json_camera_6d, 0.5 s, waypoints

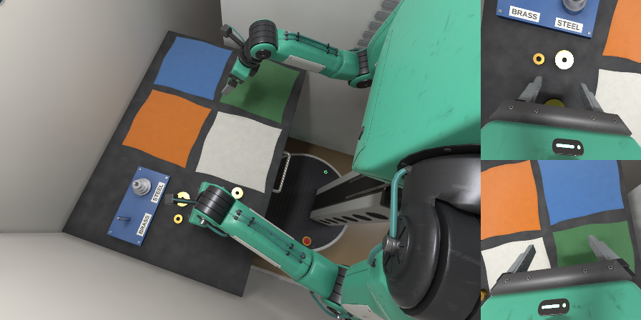R -28 -279 775, -41 13 90, 34 -89 29, 110. L -133 134 706, -36 16 92, 29 -92 28, 76. Base. Camera 1606, 0 -30 -96
{"right": {"position": [-0.028, -0.279, 0.775], "rotation": [-0.843, -0.430, -0.322, 0.345, -0.893, 0.289], "gripper": 0.110}, "left": {"position": [-0.133, 0.134, 0.706], "rotation": [-0.885, -0.365, -0.288, 0.289, -0.917, 0.276], "gripper": 0.076}, "base": [0.000, 0.000, 0.000]}

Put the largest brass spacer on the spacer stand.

{"right": {"position": [-0.028, -0.279, 0.775], "rotation": [-0.843, -0.430, -0.322, 0.345, -0.893, 0.289], "gripper": 0.110}, "left": {"position": [-0.065, 0.165, 0.730], "rotation": [-0.880, -0.381, -0.282, 0.307, -0.911, 0.274], "gripper": 0.076}, "base": [0.000, 0.000, -0.001]}
